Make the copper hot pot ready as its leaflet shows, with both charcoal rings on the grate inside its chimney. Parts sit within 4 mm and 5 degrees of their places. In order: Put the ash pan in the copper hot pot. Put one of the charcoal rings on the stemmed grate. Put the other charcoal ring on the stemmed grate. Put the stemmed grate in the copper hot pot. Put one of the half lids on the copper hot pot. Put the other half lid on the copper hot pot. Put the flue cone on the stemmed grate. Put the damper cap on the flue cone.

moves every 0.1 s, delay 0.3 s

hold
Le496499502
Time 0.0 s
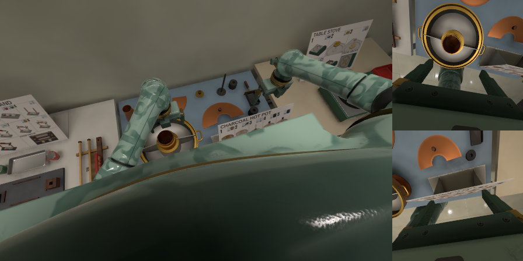C568 R580659354500600501595500530110e611575295 L474650316500600501595499531110e446604250 E482568

Le491499504
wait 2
R500499499 L500499499
hold
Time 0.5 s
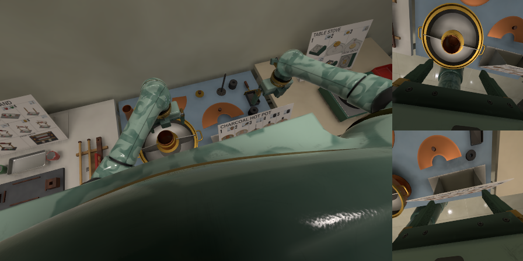C568 R580659354500600501595500530110e611575295 L474650316500600501595500531110e444604251 E482568

hold
hold
hold
B499499502
B497496504
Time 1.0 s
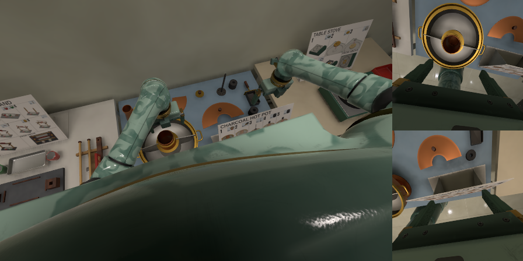C568 R580659354500600501595500530110e611575295 L474649316500600501595499531110e443604251 E482568

B496494506
B494492508
B492490510
B491488513
B490485515
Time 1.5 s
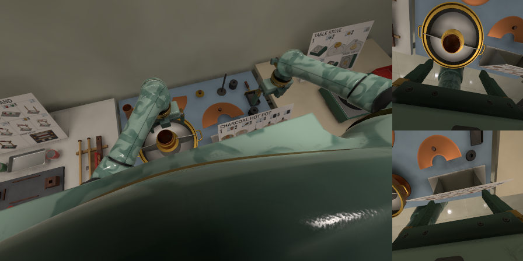C568 R580659354500600501595500530110e612575295 L474649316500600501595499531110e444604251 E482568

B488483517
B487482519
B485480521
B484478522
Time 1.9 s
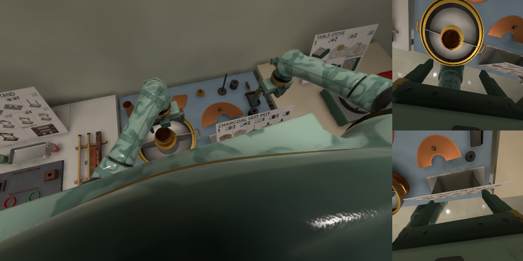C568 R580659354500600501595500530110e612575295 L474649316500600501595499531110e444604251 E482568

B483476524
B482474526
B481473527
B480472529
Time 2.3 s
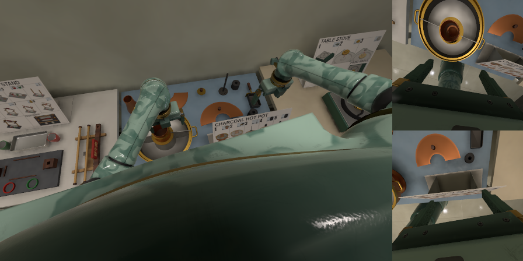C568 R580659354500600501595500530110e612575295 L474649316500600501595499531110e444604251 E482568

B480471530
B479470531
B478468532
B478468532
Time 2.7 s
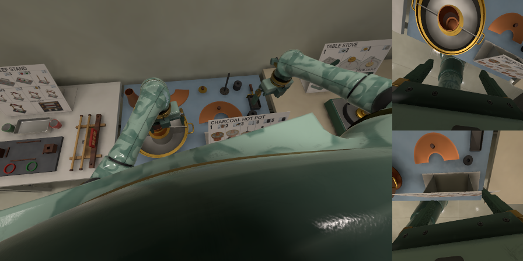C568 R580659354500600500595500530110e611575295 L474649316500600501595499531110e443604251 E482568

B477467533
B477467533
B476467534
B477467534
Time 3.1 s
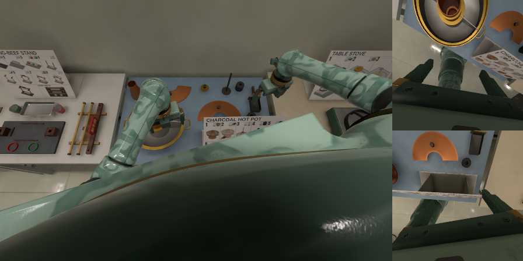C568 R580659354500600501595500530110e612575295 L474649316500600501595499531110e444604251 E482568

B477467534
B477467533
B477467533
B478469532
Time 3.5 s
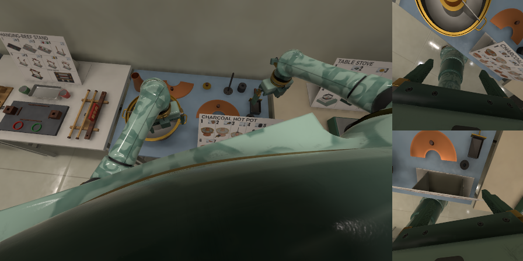C568 R580659354500600501595500530110e611575295 L474649316500600501595499531110e444604251 E482568

B478469532
B479470530
B479470530
B480471529
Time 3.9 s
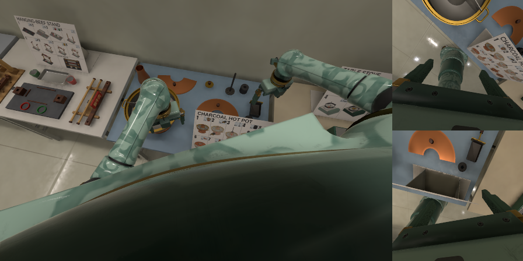C568 R580659354500600501595500530110e611575295 L474649316500600501595499531110e443604251 E482568

B481473528
B482475525
B483476524
B484478523
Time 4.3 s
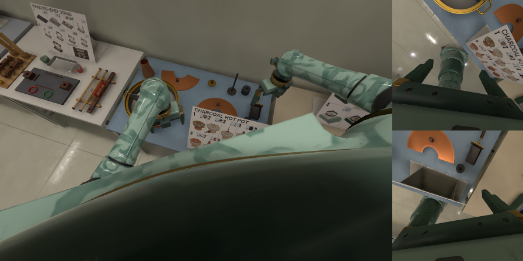C568 R580659354500600501595500530110e611575295 L474649316500600501595499531110e444604251 E482568

B485480521
B487481519
B489483517
B489485515
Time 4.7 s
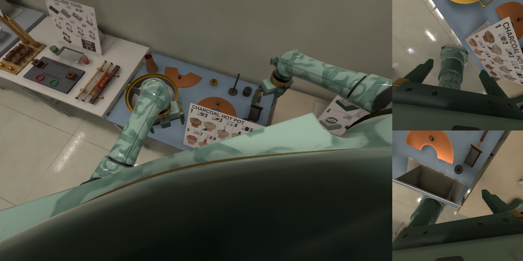C568 R580659354500600501595500530110e611575295 L474649316500600501595499531110e443604251 E482568

B491488513
B492490511
B494492508
B496494506
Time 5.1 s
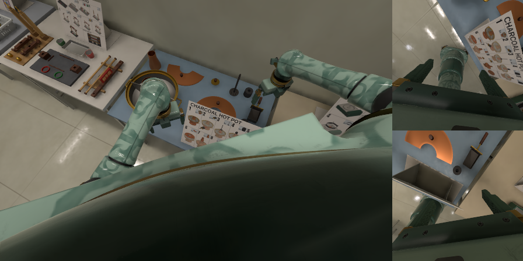C568 R580659354500600500595500530110e611575295 L474649316500600501595500531110e443604251 E482568

B497496504
hold
hold
hold
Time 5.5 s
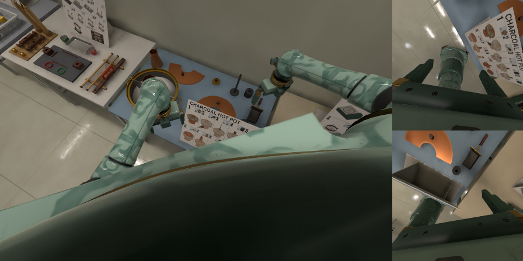C568 R580659354500600501595500530110e611575295 L474649316500600501595499531110e443604251 E482568

R499500502 L496501500501501500500
R498501505501501500500 L492503501502502500500
R495503514504502501500 L481507503504505500500
R491504524507503502500 L469512505507508500500
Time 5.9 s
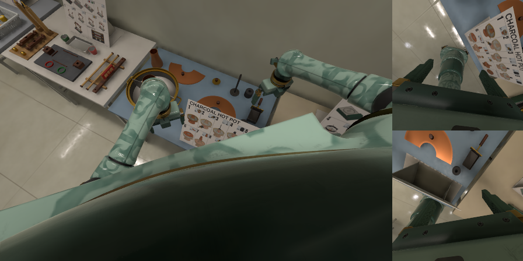C568 R580659354500600501595500530110e611575295 L474649316500600501595499531110e444604251 E482568

R487506534509505502500 L459516506510511499500
R485507540511506502500 L453519507512512499500
R484507543512506503500 L451519507512512499500
R485507543512505503500 L451519507512513499500
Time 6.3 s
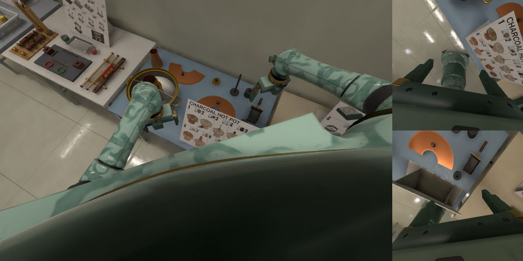C568 R578660360499600506596500528110e607578297 L466653317500600507597498524110e434605248 E482568

R488506536510505502500 L452519507512513500500
R491505529508504501500 L452518507513513500500
R494502518506502501500 L453518507513513499500
R497500508 L453518506512513499500
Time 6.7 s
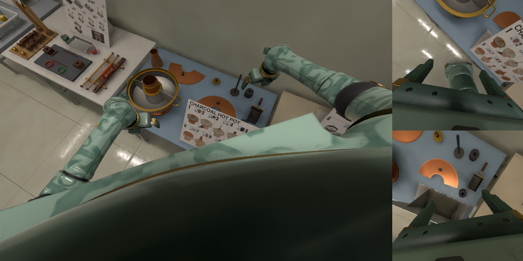C568 R572664379496597522598500519110e596583303 L446661321505597524600494503110e416602241 E482568

R500500503502501500500 L453518506512513499500
L454517506512513499500
L458515506511511500500
L463512505510509500500
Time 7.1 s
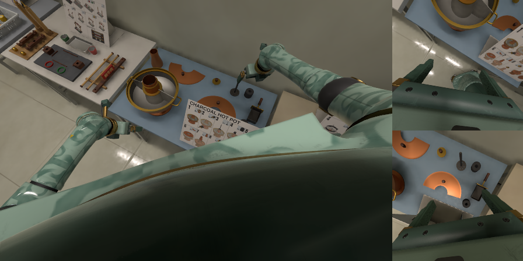C568 R569665387495595530599500515110e589584307 L425670324512591540598495481110e403597235 E482568

L476508503507505500500
L488504501503502500500
L496502500501501500500
L500500500
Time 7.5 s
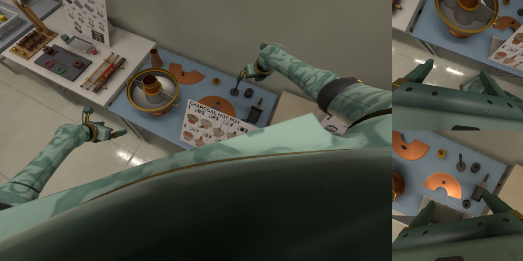C568 R569665387496595531599500515110e589584306 L407677327521583551593499464110e397593237 E482568

hold
hold
hold
hold
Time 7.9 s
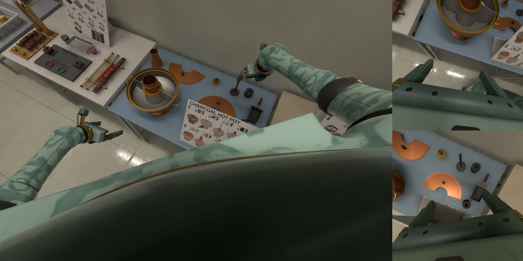C568 R569665387495595531599500515110e589584306 L403678327522582553592500462110e398593238 E482568

hold
L501500499
hold
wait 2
L500499500
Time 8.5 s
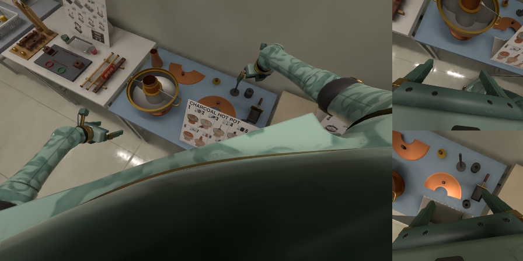C568 R569665387495595531599500515110e589584306 L403678327522582553592500462110e398593238 E482568

hold
R500499500 Le496499499
hold
Re504503500 L500499499e495502497
Re505504499 Le495504496
Re505506499 Le495505496
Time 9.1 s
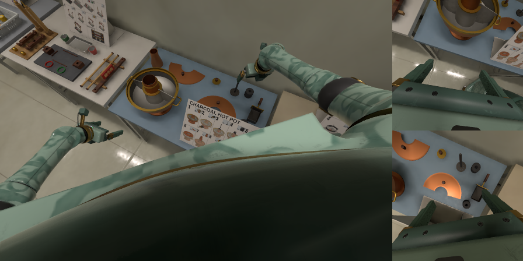C568 R569665388495595531599500515110e589584306 L404678327522582553592500462110e397593238 E482568

Re505506499 Le495505497
Re506506499 Le495506496
Re506507499 Le494507496
Re506508499 Le493507496
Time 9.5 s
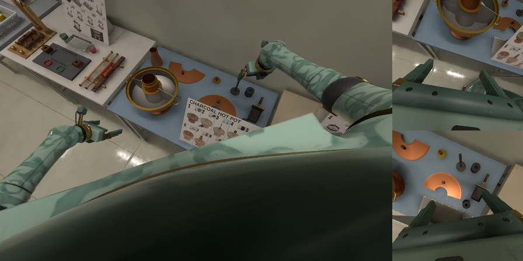C568 R569662387495595531599500515110e591583306 L404675327522582553592500462110e395591236 E482568

Re507508500 L500499500e493508496
Re507509500 Le493509496
Re507510500 Le493509495
R500499500e507510500 Le493510496
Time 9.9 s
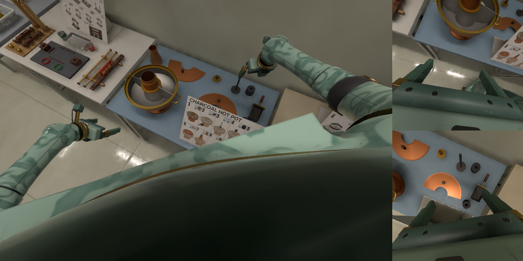C568 R569657387495595531599500515110e594581306 L404670327522582553592500462110e392589234 E482568

Re507511500 Le493510496
Re507511500 Le492511496
Re507511501 Le492511496
Re507512501 L500499501e492512496
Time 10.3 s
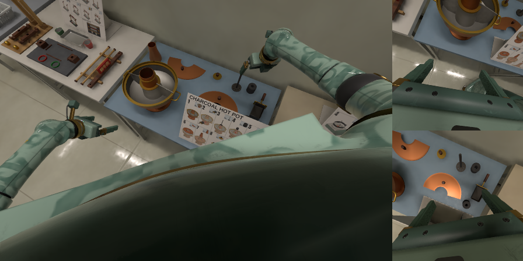C568 R569650387496595531599500515110e597579305 L404663327522582553592500462110e389587232 E482568

Re507513501 Le492512496
Re507513501 L500499500e492512496
R500499500e506513502 Le492512497
Re506512502 Le492512497
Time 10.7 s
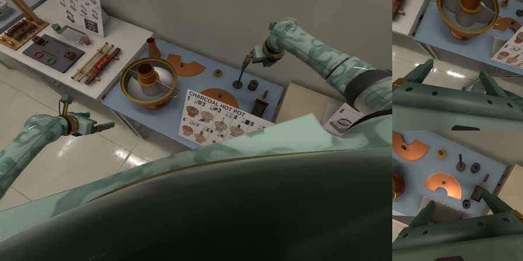C568 R569641387495595531599500515110e601576305 L404653327522582553593500462110e385584230 E482568

Re506512502 Le493512498
Re505512502 Le493512498
Re505513502 Le493512498
Re505513502 Le493512499
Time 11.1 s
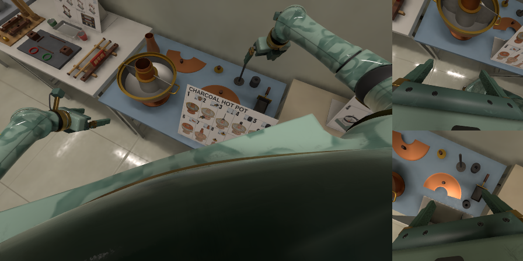C568 R569633387495595531599500515110e604572305 L404645326522582553593500462110e382580228 E482568

Re505512503 L501499500e493511499
Re504512503 Le493511499
Re504512503 Le494512499
Re503512503 Le494511500
